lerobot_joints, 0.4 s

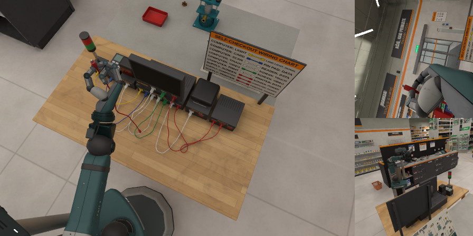R joints -45 -15 101 -24 113, 389 366 1585, 3 81 58, 100 -4 0, 0, tips 19 35 107, 19 56 108, 7 45 62. Torso joints 570. Base. Camera 360 -43 2088, 21 28 -94, 80 -61 0
{"j1.pos": -45.1, "j2.pos": -15.2, "j3.pos": 101.0, "j4.pos": -23.7, "j5.pos": 113.2, "grip.pos": 0, "thumb_x.pos": 18.8, "thumb_y.pos": 35.1, "thumb_z.pos": 106.7, "index_x.pos": 18.5, "index_y.pos": 55.8, "index_z.pos": 108.2, "middle_x.pos": 6.5, "middle_y.pos": 45.0, "middle_z.pos": 62.2, "t1.pos": 569.6, "forward.pos": 0.0, "left.pos": 0.0, "turn_left.pos": 0.0}

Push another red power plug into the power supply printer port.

{"j1.pos": -33.2, "j2.pos": -15.6, "j3.pos": 101.3, "j4.pos": -23.5, "j5.pos": 113.5, "grip.pos": 0, "thumb_x.pos": 20.8, "thumb_y.pos": 52.0, "thumb_z.pos": 96.6, "index_x.pos": 22.5, "index_y.pos": 39.8, "index_z.pos": 97.2, "middle_x.pos": 6.6, "middle_y.pos": 44.3, "middle_z.pos": 62.1, "t1.pos": 569.6, "forward.pos": 0.0, "left.pos": 0.0, "turn_left.pos": 0.0}
